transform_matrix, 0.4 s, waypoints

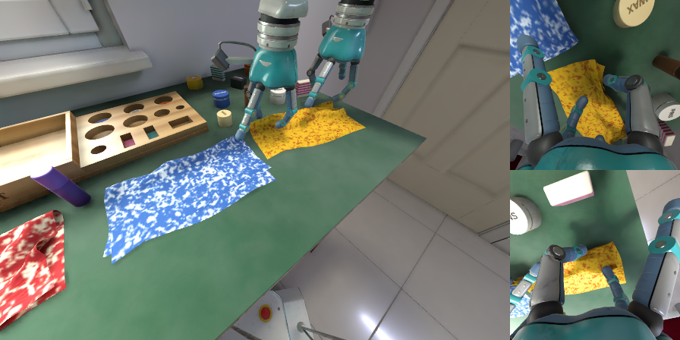R 537 -237 822, 3 2 -100, -73 -69 -3, 36, tips 0 -25 123, 96 0 108, 0 25 123, -96 0 108. L 466 -84 811, 4 3 -100, 73 68 5, 36, tips 0 25 123, 90 0 114, 0 -25 123, -96 0 109. Base. Head -8 48. Camera 155 -11 1003, 66 -9 -74, -14 -99 0
right matrix: 0.686 -0.727 0.028 0.537 -0.728 -0.686 0.020 -0.237 0.005 -0.034 -0.999 0.822; gripper: 0.036; thumb: 0.000 -0.025 0.123; index: 0.096 0.000 0.108; middle: 0.000 0.025 0.123; ring: -0.096 0.000 0.108
left matrix: -0.682 0.731 0.037 0.466 0.732 0.681 0.028 -0.084 -0.005 0.046 -0.999 0.811; gripper: 0.036; thumb: 0.000 0.025 0.123; index: 0.090 0.000 0.114; middle: 0.000 -0.025 0.123; ring: -0.096 0.000 0.109
base: 0.000 0.000 0.000
head: -0.141 0.836

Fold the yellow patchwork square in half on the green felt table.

right matrix: 0.686 -0.727 0.001 0.518 -0.727 -0.686 0.009 -0.251 -0.006 -0.007 -1.000 0.850; index: 0.097 0.000 0.108
left matrix: -0.680 0.733 0.013 0.449 0.733 0.680 0.011 -0.090 -0.001 0.017 -1.000 0.847; index: 0.094 0.000 0.110; middle: 0.000 -0.024 0.123
